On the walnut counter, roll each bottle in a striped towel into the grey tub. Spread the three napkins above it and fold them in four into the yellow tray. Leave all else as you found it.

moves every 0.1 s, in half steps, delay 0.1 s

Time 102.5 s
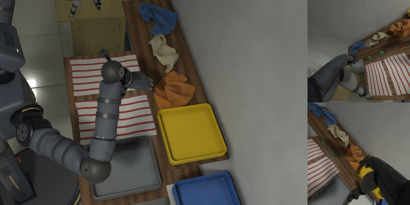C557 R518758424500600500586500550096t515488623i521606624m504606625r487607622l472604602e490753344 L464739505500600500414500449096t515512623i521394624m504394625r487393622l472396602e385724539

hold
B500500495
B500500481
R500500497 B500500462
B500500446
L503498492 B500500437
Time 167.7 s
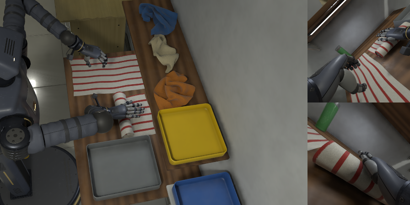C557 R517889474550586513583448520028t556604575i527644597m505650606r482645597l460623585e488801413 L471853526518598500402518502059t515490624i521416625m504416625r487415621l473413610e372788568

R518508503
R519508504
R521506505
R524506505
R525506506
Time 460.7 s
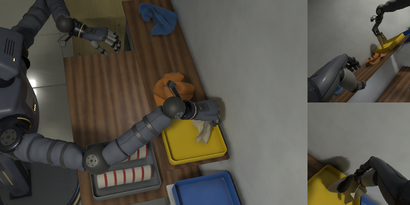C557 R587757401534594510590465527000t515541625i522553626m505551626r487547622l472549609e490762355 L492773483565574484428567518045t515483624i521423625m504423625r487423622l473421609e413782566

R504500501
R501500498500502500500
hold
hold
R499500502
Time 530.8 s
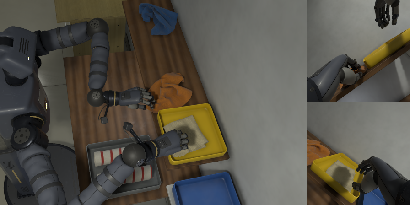C557 R556769380538587530579452539035t515522624i521572625m504572625r487573622l473574609e466777310 L535792428576564505436576496001t516453622i521440625m504435624r488441622l473438609e475762504

R524500505e513488510 L525500506 B487500500
R524498505 L525500506 B486500500
R525498506 L525500506e499498502 B486500500
R528500509 L527500507 B485500500
R531500508 L530498507 B484500500
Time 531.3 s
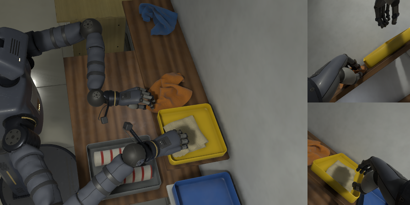C557 R556769380538587530579452539035t515522624i521572625m504572625r487573622l473574609e463775311 L535792428576564505436577496001t516453622i521440625m504436624r488441622l473439609e468763503

R531500508 L531500508 B483500500
R531500508 L530498510 B483500500
R531498508 L530498510 B483500500
R531498508 L533500509e500500500 B483500500
R533500509 L533500509 B483500500
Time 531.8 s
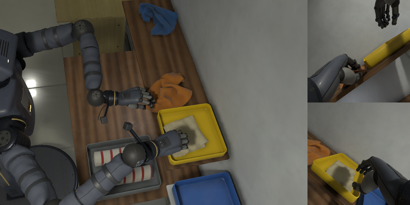C557 R556769380538587530579452539035t515522624i521572625m504572625r487573622l473574609e461774313 L535792428576564505436576496001t516453622i521440625m504436624r488441622l473439609e461765502

R533500509 L532498507 B483500500
R533500509 L533500509 B482500501
R533498509 L533500509 B482500501
R531500508 L533500509 B483500500
R531500508 L531500508 B483500500
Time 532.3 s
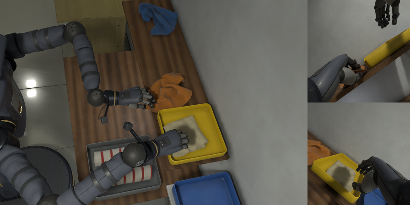C557 R556769380538587530579452539035t515522624i521572625m504572625r487573622l473574609e458773317 L535792429576564505436576496001t516453622i521440625m504436624r488441622l473439609e451767499

R533500509 L531500508e501500496 B483500500
R531500508 L530500507 B484500500
R530498507 L530498507 B484500500
R530500507e518490523 L528500509 B485500500
R528500509 L528498509 B485500500
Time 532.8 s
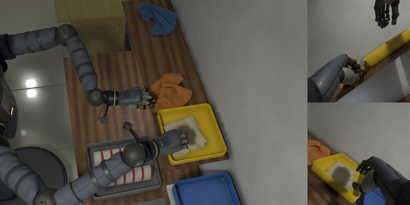C557 R556769380538587530579452539035t515522624i521572625m504572625r487573622l473574609e455772321 L535792428576565505436576496001t516453622i521440625m504436624r488441622l473439609e444767496

R527498507 L527498507 B486500500
R525500506 L525500506 B486500500
R524500505 L522500507 B488500500
R522500507 L521500505 B489500500
R521500505 L521500505 B489500501
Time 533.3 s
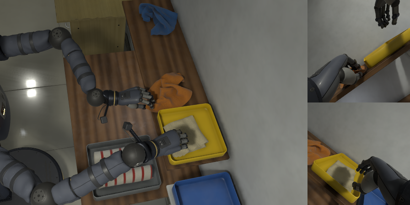C557 R556769380538587530579452539035t515522624i521572625m504572625r487573622l473574609e452770325 L535792429576564505436577496001t516453622i521440625m504436624r488441622l473439609e438769492

R518500506 L519500504 B490500501
R515500503 L514498505e500498493 B491500500
R514498505 L512498504e499496494 B492500500
R512500504 L512500504 B493500500
R510498503 L510500503 B495500500
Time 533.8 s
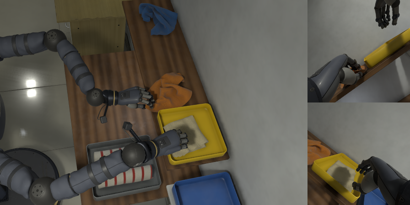C557 R556769380538587530579452539035t515522624i521572625m504572625r487573622l473574609e450770330 L535792429576564506436577495001t516453622i521440625m504436624r488441622l473439609e433770489

R509500502 L508502503 B496500500
R508500503 L508500503 B497500500
B498500500
hold
R500500500
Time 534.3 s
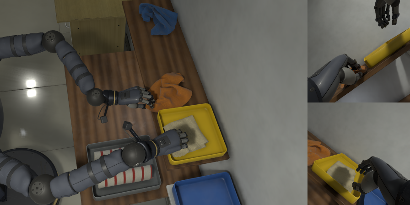C557 R556769380538587530579452539035t515522624i521572625m504572625r487573622l473574609e450770331 L535792429576564505436576495001t516453622i521440625m504436624r488441622l473439609e431771488

L500500500
hold
R500500500
hold
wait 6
R492502501500500497500t500499500l500501500 L500500503
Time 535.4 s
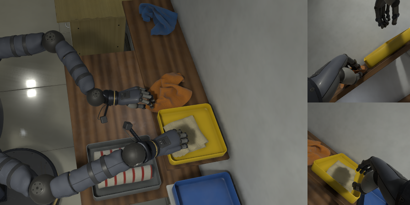C557 R556769380538587530579452539035t515522624i521572625m504572625r487573622l473574609e450770331 L535792429576564505436577496001t516453622i521440625m504436624r488441622l473439609e431771488

R483506503502500494500t500498500i500501500m500501500r500501500 L499500504e501514508
R469512505503498490500l500501500 L500500510e501520516
R455516507505498486500t500498500i500502500m500502500r500502500l500502500 L499500514e500514517
R445524514506496482500 L501500518
R441528523507496480500t500498500i500502500m500502500r500502500l500502500 L500500520
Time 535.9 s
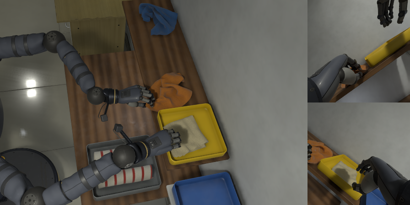C557 R547773382547582533572443538039t515520624i521574625m504574626r487575622l473577609e443775319 L535792432576564506436577496001t516453622i521440625m504436624r488441622l473439609e432773491

R445534531506494482500 L501502518500502500500
R449536535506494485500i500502500m500502500l500502500 L501502518
R457536535505494486500i500501500l500501500 L501502518
R463532533504494488500 L503502517
R475522524503496492500 L502502511
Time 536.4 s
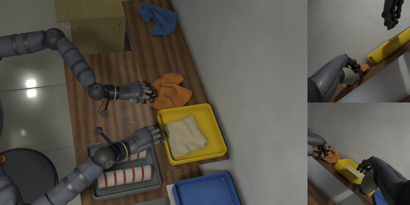C557 R535781391557572539561431538043t514518624i521576625m504576626r487576622l473579609e436782310 L535792436576564505436577496000t516453622i521440625m504436624r488441622l473439609e431774495

R484512515502498497500 L501500506
R492504507501498498500
R496502502
hold
hold
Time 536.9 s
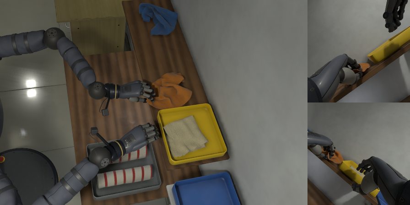C557 R533783392558571541559429538043t514518624i521576625m504576626r487576622l473579609e435783309 L536793437576564505436577496000t516453622i521440625m504436624r488441622l473439609e431774496

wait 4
L498500499
hold
hold
hold
R499502504 L499498502t501494498m500501500
R497506508500500497500 L500496503t500502500i500503499m500502500r500499500l500499500
R494510515501500496500 L503492502t500511502i500501500m500503501r500498500l500498500
R489514522501500496500 L504490501t499516502i500497500m500500501r500496500l500496500
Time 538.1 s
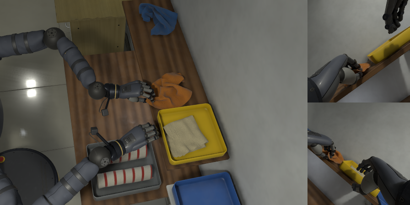C557 R533784393558570541559429539043t514518624i521576625m504576626r487576622l473579609e435784309 L536792437576564505436577496001t516454622i521440625m504436624r488440622l473438609e431774496

R487518528501498496500 L506488502t499514502
R486522529502498494500 L506488505i500496501r500497500l500497500
R487520530 L503490510500504500500t500505500m500499500
R489516532502498497500 L500492513499508502500
R491512528502498497500 L500496520499512502500t500501500
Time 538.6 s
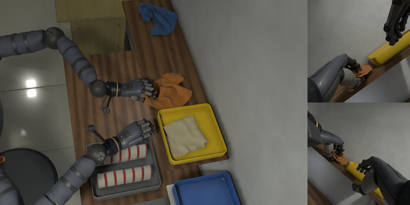C557 R530789401561567542555426538043t514518624i521576625m504576626r487576622l473579609e437790311 L537789438576564504436576497019t515471624i521436626m504436625r488436622l473433609e430773497

R493510527502498497500 L499498522499514502500
R494508525502500497500 L499500522500514503500t500499500e488492533
R494510525e509510512 L499500522500516503500e489492532
R494510525501498498500 L501500523500516503500e489496532
R494508525 L501500523499516504500e489496529
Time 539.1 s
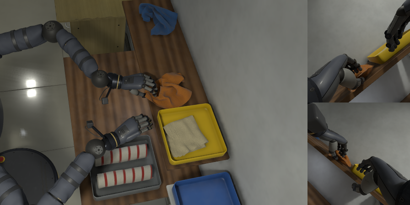C557 R528791407562565544553424537043t514518624i521576625m504576626r487576622l473579609e439794313 L537789443575566495434575505020t515471624i521436626m504436625r488436622l473433609e428772504

R497506525 L503500522499518504500e488494526
R497504525 L506498522500518503500
R498506523 L506500522500518503500
R498506523 L506500522500518503500
R498504523 L507498520500518503500
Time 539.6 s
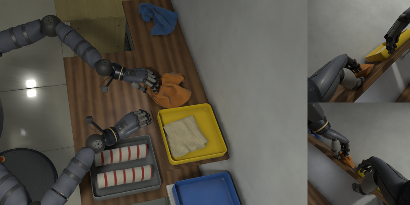C557 R527793414562565545553424537043t514518624i521576625m504576626r487576622l473579609e442796317 L538789448571568483433573516019t515471624i521436626m504436625r488436622l473433609e425771511

R498504523 L509498519500518503500
R498504523 L511500518502516501500
R499504522 L513500517502514501500
R499504522 L512500514500514503500
R500502517 L509498514499512502500
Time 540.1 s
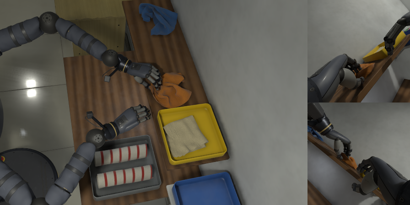C557 R527794420562565545553424537043t514518624i521576625m504576626r487576622l473579609e445798321 L540789452566570473435571527019t515471624i521436626m504436625r488436622l473433609e424767512

R500500513 L506496509500508500500
R498500509 L504500505500504500500
R499500504 L502500501500502500500
hold
hold
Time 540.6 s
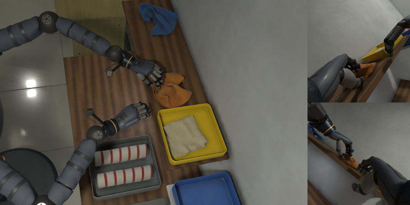C557 R527795423562565545553424537043t514518624i521576625m504576626r487576622l473579609e446799323 L542789454564570468437571531019t515471624i521436626m504436625r488436622l473433609e424765510

hold
hold
hold
R498500499
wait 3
R497500498 L500498500500496500500
R495500494500498497500m500499500 L498498499502492501500
R490502487500496497500 L498498496503486502500
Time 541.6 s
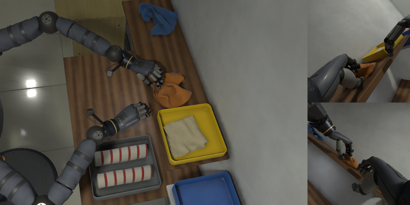C557 R526795423562564545552424538043t514518624i521576625m504576626r487576622l473579609e446799322 L542789454564571470436571530019t515471624i521436626m504436625r488436622l473433609e424765510

R485506484500494500500t501501500r500499500l500499500 L498498493506480502500
R481508479500494500500t501505500i500497500m500499500 L496496489508476503500
R478508476500492500500t500502500m500498500r500498500l500498500 L496496489508472503500
R473508475500490500500t500504500i500497500 L497498490506470505500
R473508475501490498500t500501500i500498500m500497500r500497500l500497500 L498498489506470505500e505474459
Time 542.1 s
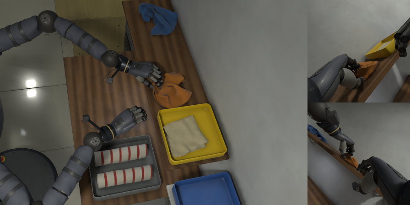C557 R522796418560564548549423541038t515521624i521573625m504574626r487575622l473577609e440799315 L541789453567574487429568519019t515471624i521436626m504436625r488436622l473433609e424761506

R471508476501490498500t500504500i500497500 L500498490506470505500
R471508476502490497500t500501500i500498500m500498500r500498500l500497500 L497498490508470506500
R471508479504490498500t500504499i500497499m500498499 L498498493506472505500
R476508482503490500500t500499500i500499500m500499500r500499500 L498498493505476504500
R481506489m500499500 L501498496503482502500
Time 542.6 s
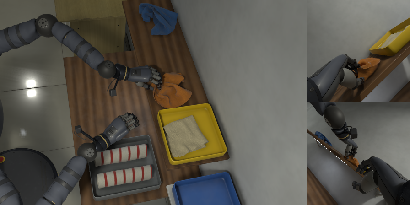C557 R514798412557562555544421543030t515525624i521569625m504571625r487572622l473573609e433798308 L541789452564577509423564503019t515471624i521436626m504436625r488436622l473433609e426756494

R490504493500496500500i500501500 L500498497503490502500
Ri500501500 L500500500502494501500
hold
R499500502 L499500502500500500500
L499500502
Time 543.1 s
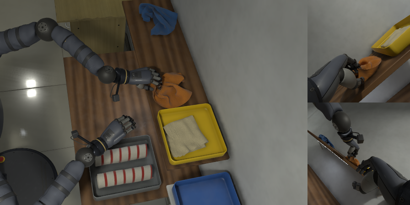C557 R512799410555562556543421544032t515523624i521570625m504570625r487571622l473573609e431798306 L541788451562577515422563498019t515471624i521436626m504436625r488436622l473433609e427756491

hold
L500500500
hold
hold
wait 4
L500500500502502501500
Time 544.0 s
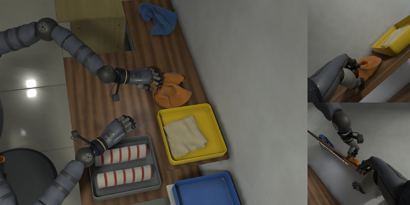C557 R512799410555562556543421544032t515523624i521570625m504570625r487571622l473573609e431798306 L541789451562577515422563499019t515471624i521436626m504436625r488436622l473433609e427756491

L498498499502504504500
L498498496505506506500
L498498493507508510500
L497498490510512513500
L497498490512512514500e501504498
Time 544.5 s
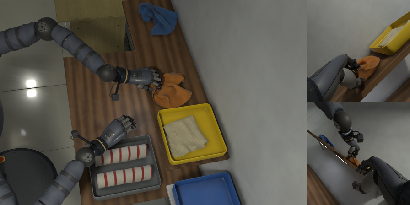C557 R512799410555562556543421544032t515523624i521570625m504570625r487571622l473573609e431798306 L541789450559580515419559504019t515471624i521436626m504436625r488436622l473433609e427756491

L497500490511512516500e504510498
L498502493509510514500e504512498
L498498496507508508500
L498498496504506505500e503510502
hold
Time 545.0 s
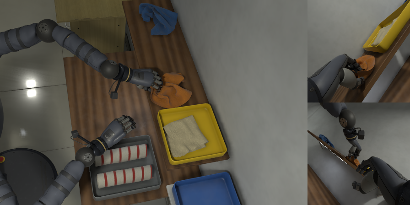C557 R512799410555562556543421544032t515523624i521570625m504570625r487571622l473573609e431798306 L540788448551585517414548518019t515471624i521436626m504436625r488436622l473433609e427758490

hold
hold
hold
L498500499t500498500i500502500m500502500r500502500l500502500
L497502498t501495499i500504499m500501500r500507500l500507500
Lt500498500m500503500r500504500l500503500
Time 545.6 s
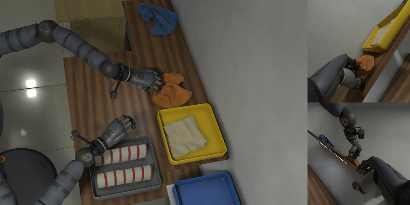C557 R512799410555562556543421544032t515523624i521570625m504570625r487571622l473573609e431798306 L540789448550585517414547519017t515469624i521437626m504437625r488437622l473435609e428758491

L497500500t500496499i500504499m500501500r500505500l500505500
L497500500t501487496i500508498m500504499
Lt500498501i500503501m500505500
Lt500501502
L499500502t499505502i500498501m500499500r500502500l500502500
